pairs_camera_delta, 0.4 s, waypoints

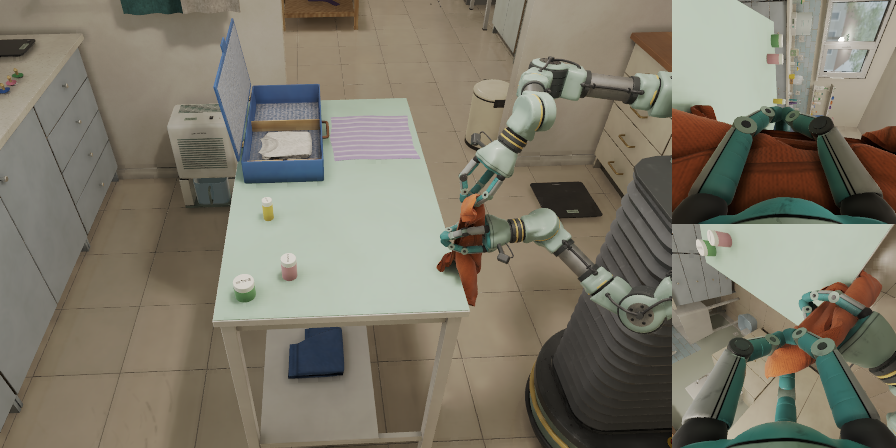R 303 -58 1249, -52 76 38, 85 49 18, 0, tips 0 -5 145, 6 2 147, -6 9 148. L 274 35 1327, -99 11 5, -8 -31 -95, 0, tips 0 3 148, 5 -5 148, -5 -5 148. Base. Camera 1855, -1 -75 -66

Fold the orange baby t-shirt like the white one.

R: position x=-19 y=-4 z=-3 rotation rx=+0.0 ry=-0.1 rz=+0.2 grip=+47 thumb thumb_x=+0 thumb_y=+27 thumb_z=-21 index index_x=-37 index_y=-20 index_z=-38 middle middle_x=+37 middle_y=-28 middle_z=-40 | L: position x=-20 y=+1 z=-1 rotation rx=+0.0 ry=+0.1 rz=+0.0 grip=+55 thumb thumb_x=+0 thumb_y=-34 thumb_z=-26 index index_x=-38 index_y=+24 index_z=-41 middle middle_x=+37 middle_y=+23 middle_z=-40 | base forward=-16 left=+0 turn_left=+0.0
